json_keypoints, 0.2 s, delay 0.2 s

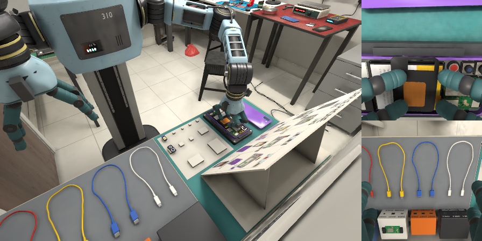R 463 -198 1046, 0 0 -100, 0 100 0, 112, tips 19 -66 131, 19 66 131, -19 66 131, -19 -66 131. L 496 297 777, 0 0 -100, 100 0 0, 29, tips 19 23 109, 19 -22 108, -19 -22 108, -19 23 109. Base. Camera 809 -123 1297, -59 37 -71, 56 83 -3
{"right": {"points": [463.4, -198.2, 1166.5, 463.2, -264.1, 1046.5, 463.2, -132.4, 1046.4], "thumb": [18.6, -65.8, 131.2], "index": [18.6, 65.7, 131.2], "middle": [-18.6, 65.7, 131.2], "ring": [-18.6, -65.7, 131.2]}, "left": {"points": [496.3, 296.7, 897.4, 520.7, 297.1, 777.5, 472.0, 297.0, 777.4], "thumb": [18.6, 22.8, 109.0], "index": [18.6, -22.1, 108.1], "middle": [-18.6, -22.4, 108.3], "ring": [-18.6, 22.6, 108.5]}, "base": [0.0, 0.0, 0.000]}

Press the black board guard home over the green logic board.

{"right": {"points": [463.6, -198.1, 1166.3, 463.5, -263.9, 1046.3, 463.5, -132.2, 1046.3]}, "left": {"points": [496.3, 297.2, 901.0, 523.5, 297.6, 781.0, 469.2, 297.5, 780.9], "thumb": [18.6, 25.0, 110.1], "index": [18.6, -26.9, 111.3], "middle": [-18.6, -27.1, 110.5], "ring": [-18.6, 25.4, 109.8]}}
